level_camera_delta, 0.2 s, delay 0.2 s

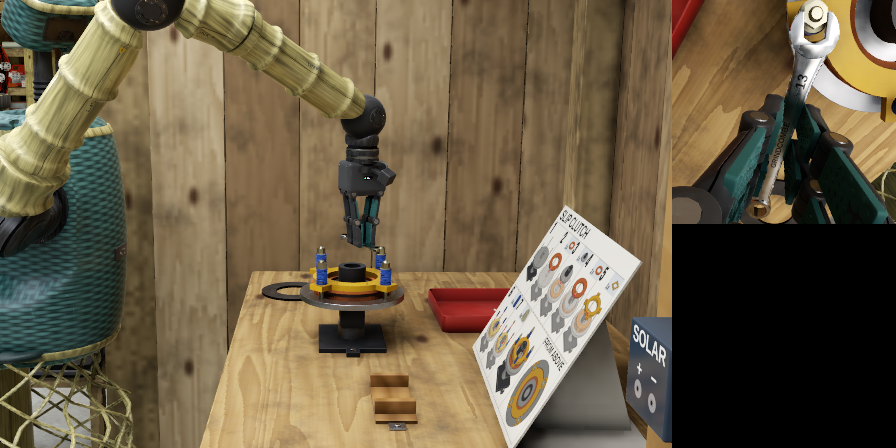R 52 342 1654, 0 100 0, -92 0 -38, 13. Base. Camera 512, 0 19 98, 100 -1 0

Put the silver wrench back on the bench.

R510499500500513500487 B500500500
